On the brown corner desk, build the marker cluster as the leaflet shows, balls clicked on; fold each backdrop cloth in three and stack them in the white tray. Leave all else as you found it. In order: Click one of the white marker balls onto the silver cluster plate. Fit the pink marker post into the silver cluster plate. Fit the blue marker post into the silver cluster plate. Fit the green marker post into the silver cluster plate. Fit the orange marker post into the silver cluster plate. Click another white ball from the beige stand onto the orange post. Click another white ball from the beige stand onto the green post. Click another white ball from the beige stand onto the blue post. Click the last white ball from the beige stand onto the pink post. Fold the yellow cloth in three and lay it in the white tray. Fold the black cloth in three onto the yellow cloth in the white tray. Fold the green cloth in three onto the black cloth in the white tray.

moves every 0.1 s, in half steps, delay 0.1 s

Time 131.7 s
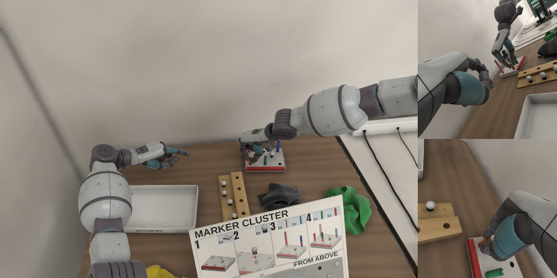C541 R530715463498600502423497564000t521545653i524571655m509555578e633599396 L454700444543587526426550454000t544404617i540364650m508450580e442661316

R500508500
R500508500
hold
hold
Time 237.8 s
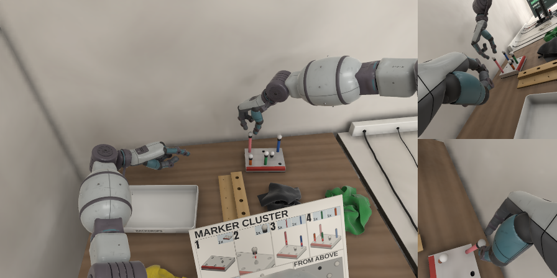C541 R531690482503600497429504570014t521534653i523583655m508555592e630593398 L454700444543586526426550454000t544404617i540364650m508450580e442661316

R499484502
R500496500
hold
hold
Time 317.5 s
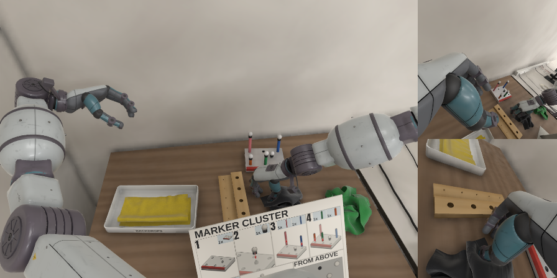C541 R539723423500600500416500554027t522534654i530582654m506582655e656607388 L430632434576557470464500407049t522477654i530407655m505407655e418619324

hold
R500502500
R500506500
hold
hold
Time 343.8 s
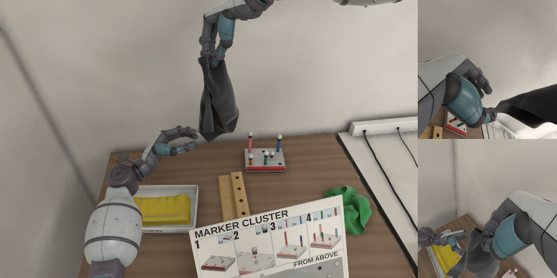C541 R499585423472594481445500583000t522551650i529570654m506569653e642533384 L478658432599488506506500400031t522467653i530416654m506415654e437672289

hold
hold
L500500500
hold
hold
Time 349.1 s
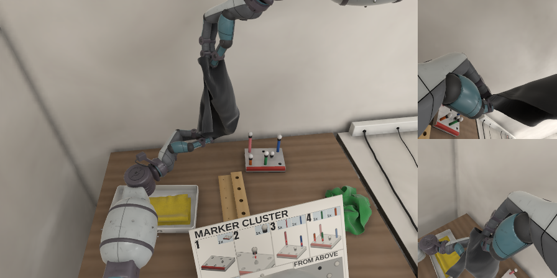C541 R499585423472594481445500583000t522551650i529570654m506569653e642533384 L491657433599486507507500400000t518453654i525436655m506441654e442676289

hold
hold
hold
hold
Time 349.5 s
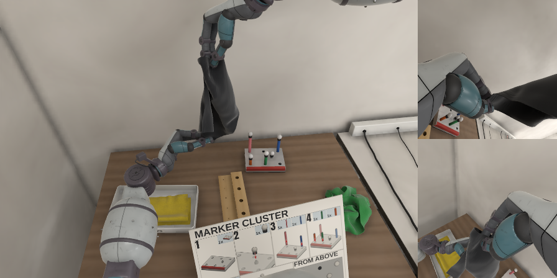C541 R499585423472594481445500583000t522551650i529570654m506569653e642533384 L491657433599486507507500400000t519454654i527437655m506441654e442676289

hold
hold
hold
hold
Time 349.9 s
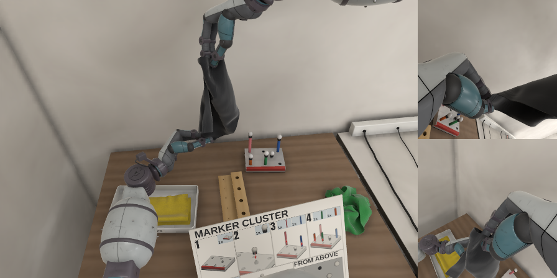C541 R499585423472594481445500583000t522551650i529570654m506569653e642533384 L491657433599486507507500400000t519454654i527437655m506441654e442676289

hold
hold
hold
hold
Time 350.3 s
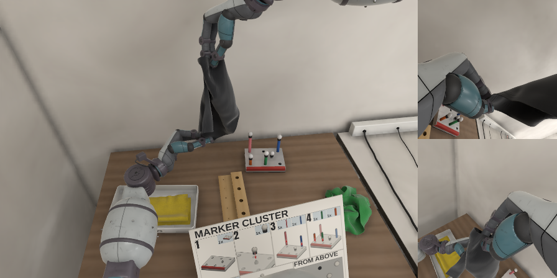C541 R499585423472594481445500583000t522551650i529570654m506569653e642533384 L491657433599486507507500400000t519454654i527437655m506441654e442676289

hold
hold
hold
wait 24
R507500500499500502500 L488492500500502507500
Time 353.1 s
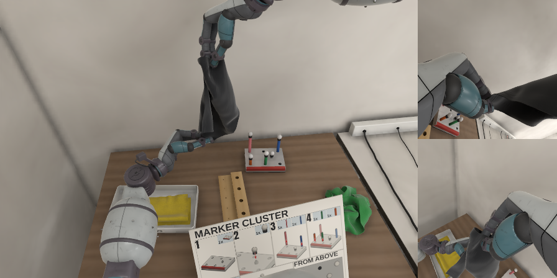C541 R499585423472594481445500583000t522551650i529570654m506569653e642533384 L491657433599486507507500400000t519454654i527437655m506441654e442676289

R514502499 L477484500500502512500
R522502499499502502500 L465474500501502514500
R524504498498502503500 L464474498500502516500e451460504
R526506499 L459466499500502521500
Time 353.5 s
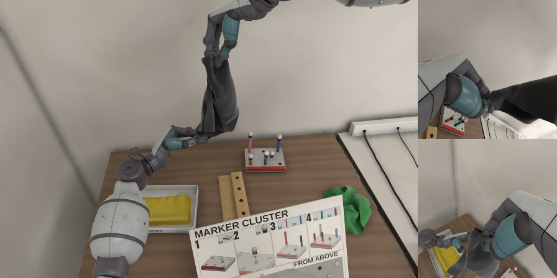C541 R502585423470594481445500584000t522551650i529570654m506569653e644534384 L486654433600494505505501400000t519454654i527437655m506441654e437672290

R528508500496500502500 L454460499500502523500
R526510499496500502500e527506493 L454458499502504524500
R526514499 L453454498501504526500
R525516501498502503500 L453446498502504529500
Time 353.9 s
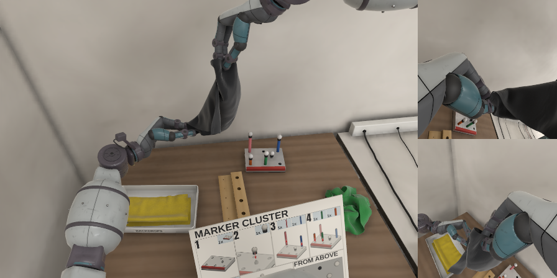C541 R507587423468593479445500584000t522551650i529570654m506569653e650536383 L477647432599510503503502400000t519454654i527437655m506441654e426662291

R525520501498502503500 L453440498502504529500
R523522500497502505500 L455438497501504531500
R521524500 L458434496501504531500
R517524503498502503500 L461432496501504533500e456422511
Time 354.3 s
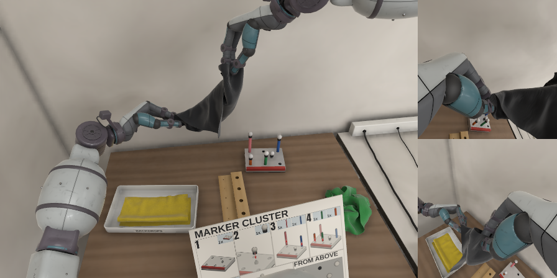C541 R512591423465591478447500585000t522551650i529570654m506569653e656540382 L468636432595530501500503400000t519454654i527437655m506441654e416649293

R514526504497502505500 L462432494501504533500e461422512
R511526502 L465428493501504533500e466424515
R508530502497502505500 L469428493501504533500
R504530505 L475426495501504533500
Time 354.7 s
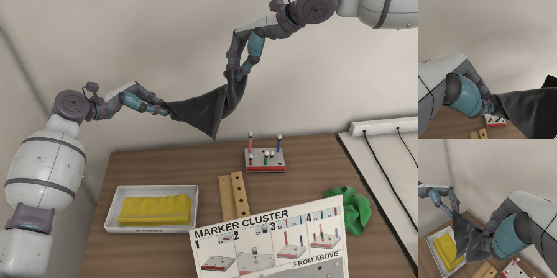C541 R515596423463590477447500585000t522551650i529570654m506569653e660543382 L460623430586551499496504400000t519454654i527437655m506442654e408633295

R501530505497502505500 L478426494501506533500
R498532503 L481428493500506532500
R495532504498502503500i500487495e499516506 L483430493501504531500
R492528502497502505500e494510506 L488430493501504531500
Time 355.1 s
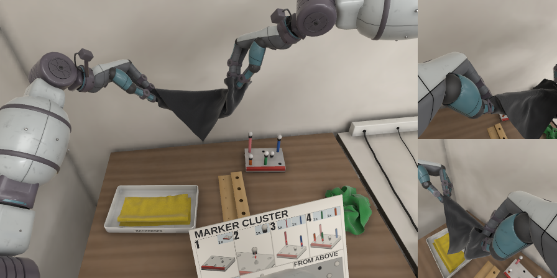C541 R515602424460589476449500586000t522551650i529570654m506569653e661548383 L455610429573568497492503400000t519454654i527437655m506442654e404620300

R489528503 L491432492501504531500
R488528505498500503500 L495436492502504529500
R485526505498502503500 L500438493503504527500e498446520
R485524505498502503500 L501446494501504526500
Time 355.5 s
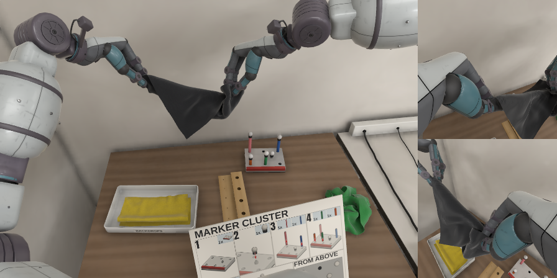C541 R512608425457587475449500586000t522551650i529570654m506569653e660550384 L453596427556583496489502401000t519454654i527437655m506442653e403609305

R485520503498502503500 L501446494500502523500
R485522503498502503500 L504456493500502521500
R484518504 L506458494501502519500
R484514504501500503500 L506464497502502517500
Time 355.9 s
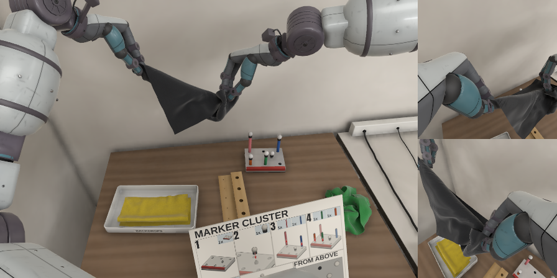C541 R509613426455585474450501587000t522551650i529570654m506569653e657553386 L453586426541591495487501401000t519454654i527437655m506442653e403600309

R486512504501500503500 L506472497501502514500
R493508500 L504482498
L501492498
hold
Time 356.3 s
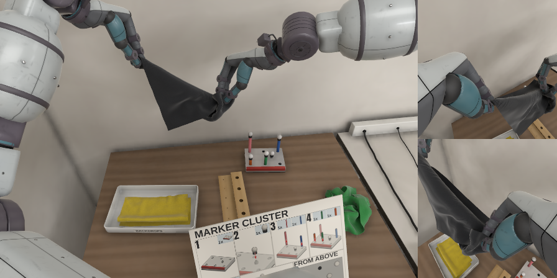C541 R506615426454585474450500587000t522551650i529570654m506569653e655555387 L453581425534594495486500401000t519454654i527437655m506442653e404595311

hold
hold
hold
hold
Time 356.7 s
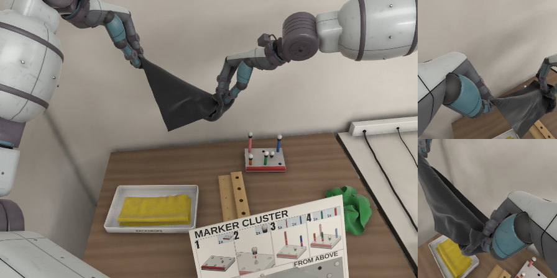C541 R506615426454585474450500587000t522551650i529570654m506569653e655554387 L453581425534594495486500401000t519454654i527437655m506442653e404595311

R502498501
hold
hold
hold
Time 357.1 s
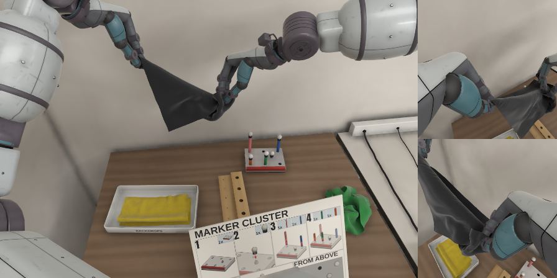C541 R507615426454585474450500587000t522551650i529570654m506569653e656554387 L453581425534594495486500401000t519454654i527437655m506442653e404595311

hold
hold
hold
hold
hold
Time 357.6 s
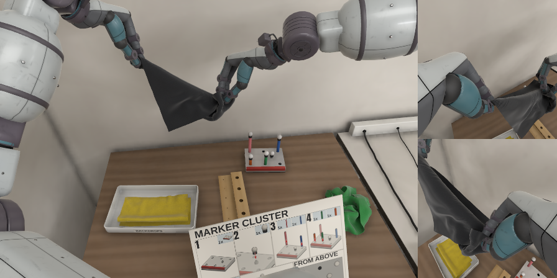C541 R507615426454585474450500587000t522551650i529570654m506569653e656554387 L453581425534594495486500401000t519454654i527437655m506442653e404595311

Rt501515495
Rt501506498i500495498m500502500
Rt500489501i500508500m500512501
Rt499477503i500517501m500516502
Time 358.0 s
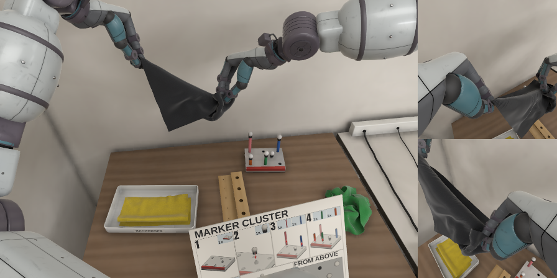C541 R507615426454585474450500587000t522552651i530570654m506569653e655554387 L453581425534594495486500401000t519454654i527437655m506442653e404595311

Rt499476503i500518501m500516502
Rt499485502i500511501m500509501
Rt500495500m500504500
hold
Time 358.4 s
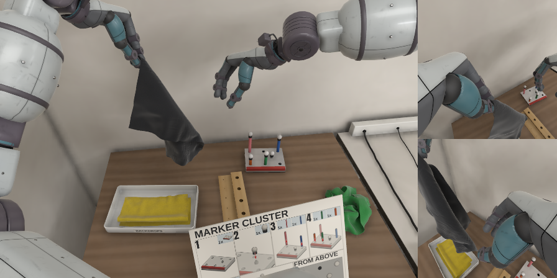C541 R507615426454585474450500587038t521529653i530588655m506587655e655554387 L453581425534594495486500401000t519454654i527437655m506442653e404595311

hold
hold
hold
hold
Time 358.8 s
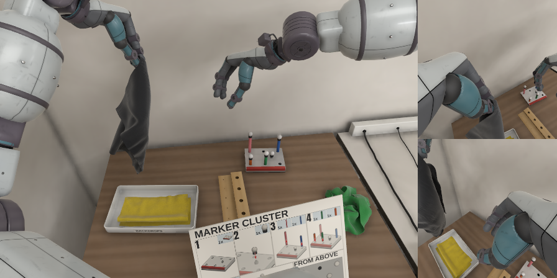C541 R507615426454585474450500587040t522528653i530588655m506588655e655554387 L453581425534594495486500401000t519454654i527437655m506442653e404595311

R502500501
R506498501
R513494501
R518492501
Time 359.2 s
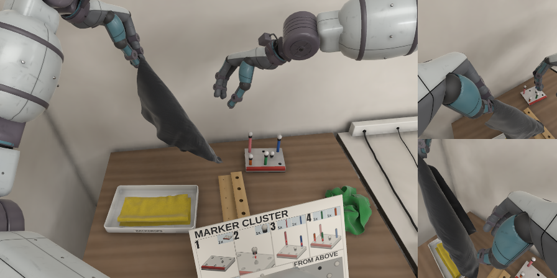C541 R507615427454585474450500587040t522528653i530588655m506588655e656555387 L453581425534594495486500401000t519454654i527437655m506442653e404595311

R520492502e514494492
R516494500
R513494501
R507500500498500499500
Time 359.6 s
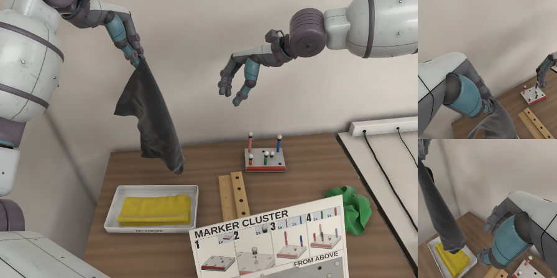C541 R511613427454585474450499587040t522528653i530588655m506588655e659554385 L453581425534594495486500401000t519454654i527437655m506442653e404595311

R502500501
hold
hold
hold
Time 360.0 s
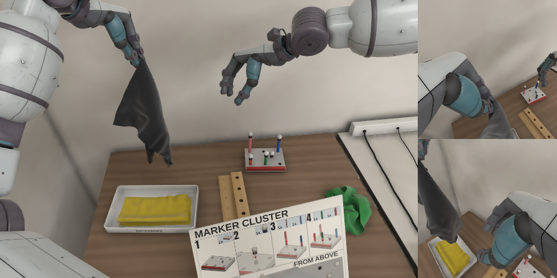C541 R512613427454585474450500587040t522528653i530588655m506588655e660554385 L453581425534594495486500401000t519454654i527437655m506442653e404595311

hold
hold
hold
hold
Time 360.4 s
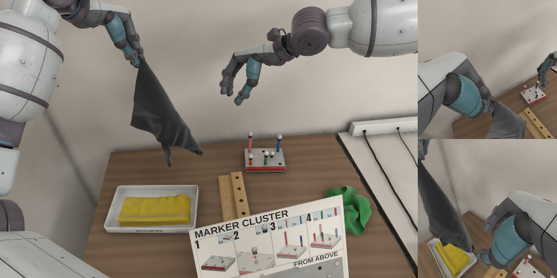C541 R512613427454585474450500587040t522528653i530588655m506588655e660554385 L453581425534594495486500401000t519454654i527437655m506442653e404595311

hold
hold
hold
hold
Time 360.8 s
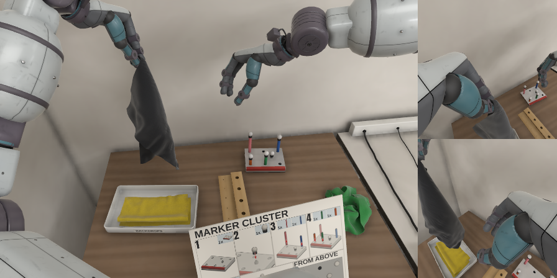C541 R512613427454585474450500587040t522528653i530588655m506588655e660554385 L453581425534594495486500401000t519454654i527437655m506442653e404595311

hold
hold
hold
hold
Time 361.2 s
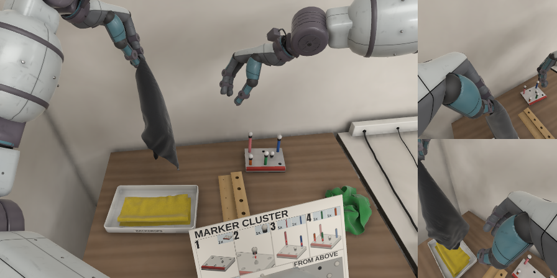C541 R512613427454585474450500587040t522528653i530588655m506588655e660554385 L453581425534594495486500401000t519454654i527437655m506442653e404595311

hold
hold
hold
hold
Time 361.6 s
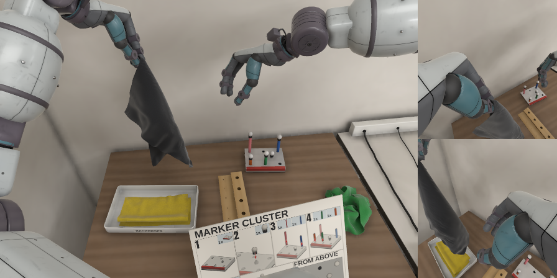C541 R512613427454585474450500587040t522528653i530588655m506588655e660554385 L453581425534594495486500401000t519454654i527437655m506442653e404595311

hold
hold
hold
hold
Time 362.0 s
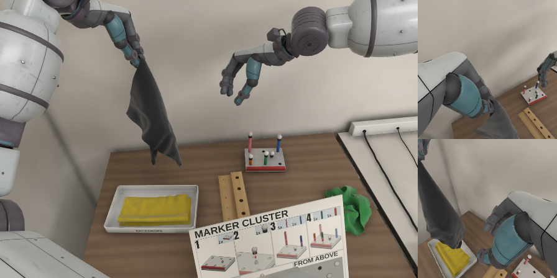C541 R512613427454585474450500587040t522528653i530588655m506588655e660554385 L453581425534594495486500401000t519454654i527437655m506442653e404595311

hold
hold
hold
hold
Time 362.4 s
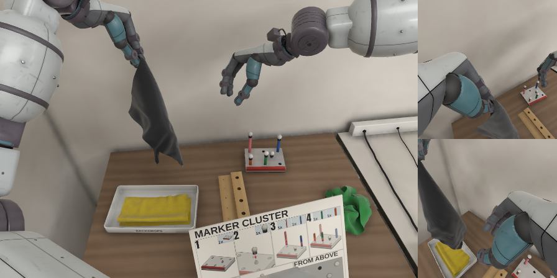C541 R512613427454585474450500587040t522528653i530588655m506588655e660554385 L453581425534594495486500401000t519454654i527437655m506442653e404595311

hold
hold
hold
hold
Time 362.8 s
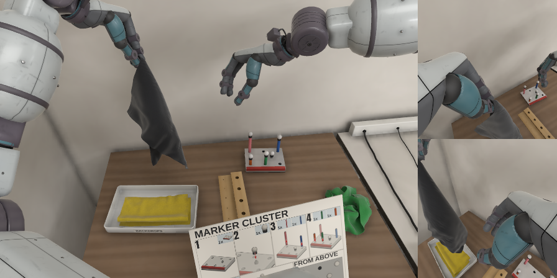C541 R512613427454585474450500587040t522528653i530588655m506588655e660554385 L453581425534594495486500401000t519454654i527437655m506442653e404595311

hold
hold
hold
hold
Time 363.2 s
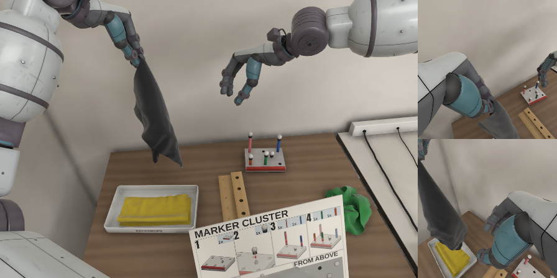C541 R512613427454585474450500587040t522528653i530588655m506588655e660554385 L453581425534594495486500401000t519454654i527437655m506442653e404595311

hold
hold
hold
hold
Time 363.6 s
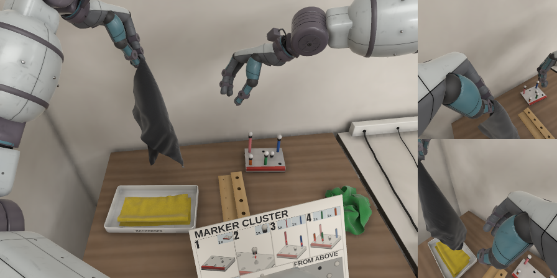C541 R512613427454585474450500587040t522528653i530588655m506588655e660554385 L453581425534594495486500401000t519454654i527437655m506442653e404595311

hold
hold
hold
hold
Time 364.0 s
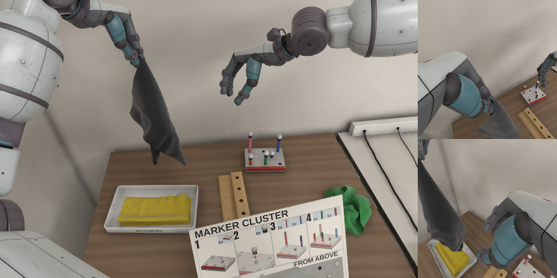C541 R512613427454585474450500587040t522528653i530588655m506588655e660554385 L453581425534594495486500401000t519454654i527437655m506442653e404595311

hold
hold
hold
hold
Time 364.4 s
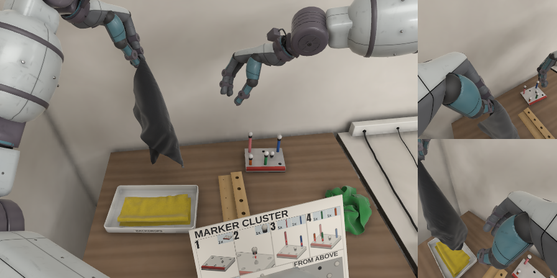C541 R512613427454585474450500587040t522528653i530588655m506588655e660554385 L453581425534594495486500401000t519454654i527437655m506442653e404595311

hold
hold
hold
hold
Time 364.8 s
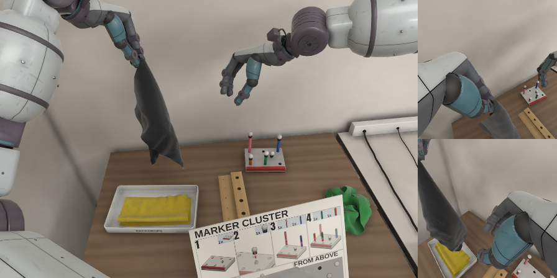C541 R512613427454585474450500587040t522528653i530588655m506588655e660554385 L453581425534594495486500401000t519454654i527437655m506442653e404595311

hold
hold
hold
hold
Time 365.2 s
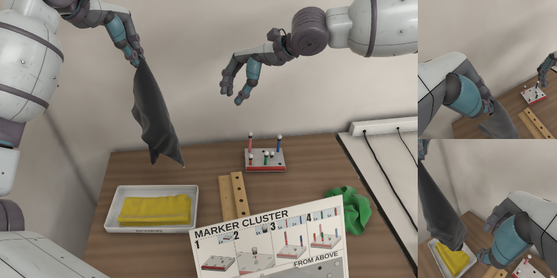C541 R512613427454585474450500587040t522528653i530588655m506588655e660554385 L453581425534594495486500401000t519454654i527437655m506442653e404595311

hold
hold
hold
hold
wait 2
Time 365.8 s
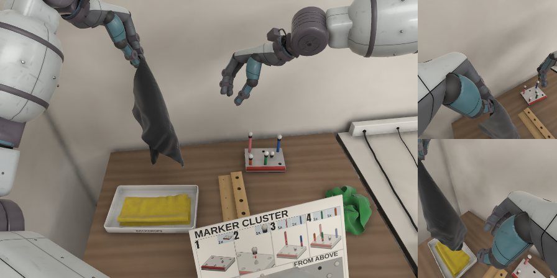C541 R512613427454585474450500587040t522528653i530588655m506588655e660554385 L453581425534594495486500401000t519454654i527437655m506442653e404595311

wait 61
L500500500500502500500
R498502503499500502500 L501500498501506503500
R494506506497498505500 L503502495504512505500
R489510510496498507500 L503502490506520506500
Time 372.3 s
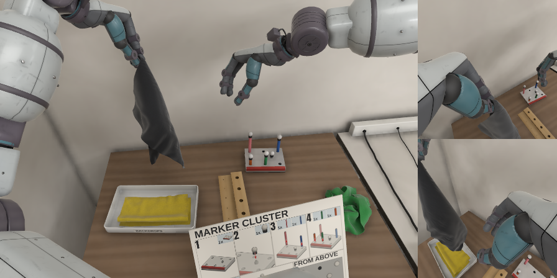C541 R512613427454585474450500587040t522528653i530588655m506588655e660554385 L453581425534594495485500401000t519454654i527437655m506442653e404595312

R486510512495498509500 L503504488507524509500
R483510513494496510500 L504502486508526510500
R485512514492496509500t500501500i500499500m500499500 L504504486508528510500
R485514514492496509500 L504504486508528510500
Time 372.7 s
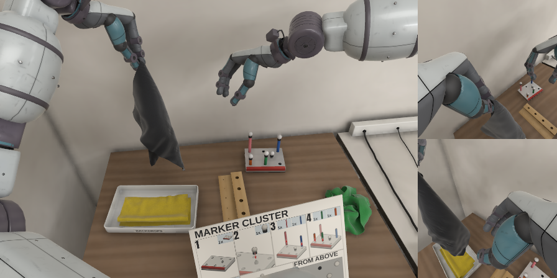C541 R508614429450581469448500586040t522528653i530588655m506588655e658559387 L454582423527596495469504405000t519454654i527437655m506442653e404596311

R485512514494496510500 L505504487507528511500
R484514511494496510500 L506504485507528511500
R484512511494496510500i500499500 L504504486507528509500
R483512513494496510500m500499500e490530508 L504504486507528509500e498498499
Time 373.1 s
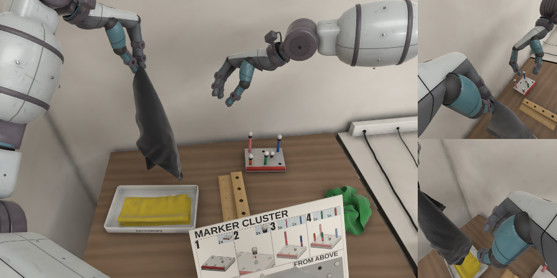C541 R506617431446577465446501584038t522529653i530587655m506587655e657566389 L454582420520598496452506412000t519454654i527437655m506442653e404597312

R483514513494498510500 L504504486507528509500
R483512513494498510500 L503504483508528510500
R483512513494496510500t500501500 L505504484508528510500
R485512514494496510500 L505504484507526511500
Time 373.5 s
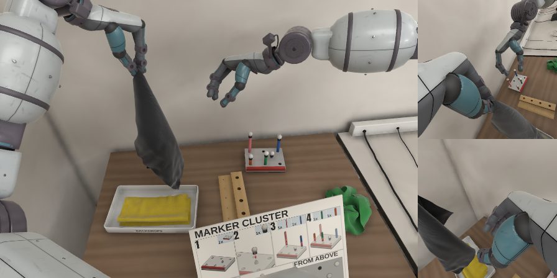C541 R501619434442570459444501583037t522529653i530586655m506587655e654573391 L455584417512599500433507426000t519454654i527437655m506442653e404597312

R486514512492496509500i500499500 L505504487506528510500
R486514512492496509500 L504504486507528509500
R481514512494496510500 L504504486507528509500
R481512512494498510500 L503504483508526510500
